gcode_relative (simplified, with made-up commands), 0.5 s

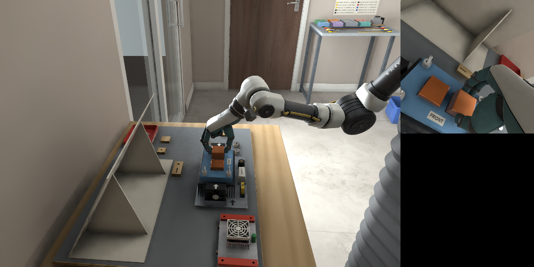R 520 -369 936, 0 0 -100, 96 -29 0, 34, tips 15 24 124, 24 72 125, 6 72 125, -10 43 56, -22 41 51. Base. Camera 728 378 1466, -17 -84 -52, -98 21 -2

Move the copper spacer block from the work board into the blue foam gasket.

G91 G1 X0.0 Y0.0 Z-10.7 A0.0 B0.0 C0.0 S19.0
